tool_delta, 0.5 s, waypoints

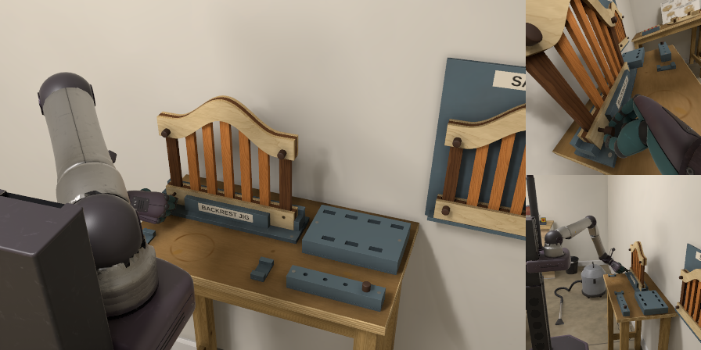R -259 912 1315, 31 54 79, 93 0 -37, 6, tips 15 30 124, 16 59 126, 7 44 66, -10 42 59, -22 41 53. Base. Camera 1761, -1 54 84, 100 2 0

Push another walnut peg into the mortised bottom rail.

R510500515502499499494t500508498i501492498m500500499r500501499l500500500 B500500500
